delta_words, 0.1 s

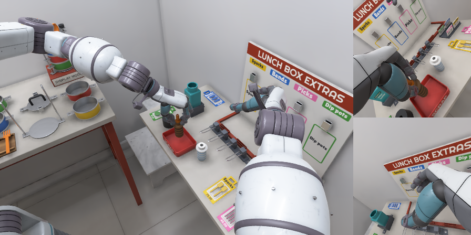R 187 493 563, -42 57 71, 86 0 51, 84, tips 21 6 153, 30 110 155, 6 110 155. L -44 653 651, 4 100 6, -99 5 -10, 17, tips 22 -39 153, 30 -75 155, 6 -77 155. Base. Camera 1576, -5 70 71, 100 7 0

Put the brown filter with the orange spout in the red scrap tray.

R right 0 open 1t500500500i500500500m500500500 L left 1 down 8 close 15t502482495i499511497m500507497 B500500500
